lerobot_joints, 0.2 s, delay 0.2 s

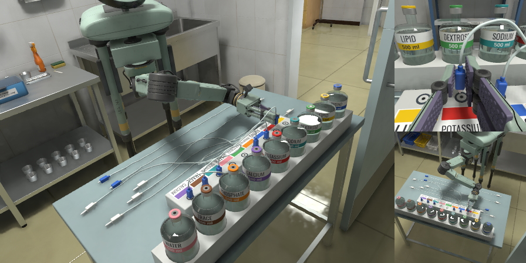R joints 1 109 -109 130 15 -98 -61, 637 407 105, 92 39 -11, 39 -92 -2, 14. Torso joints 585. Base. Camera 1464 -99 666, -82 21 -53, 31 94 -12
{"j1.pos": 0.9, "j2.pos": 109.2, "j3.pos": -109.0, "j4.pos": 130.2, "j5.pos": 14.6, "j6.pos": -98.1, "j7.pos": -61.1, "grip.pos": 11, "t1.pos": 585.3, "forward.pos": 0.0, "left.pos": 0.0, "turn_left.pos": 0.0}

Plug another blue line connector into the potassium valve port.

{"j1.pos": 1.2, "j2.pos": 108.5, "j3.pos": -110.2, "j4.pos": 129.8, "j5.pos": 11.5, "j6.pos": -97.8, "j7.pos": -62.0, "grip.pos": 0, "t1.pos": 583.9, "forward.pos": 0.0, "left.pos": 0.0, "turn_left.pos": 0.0}
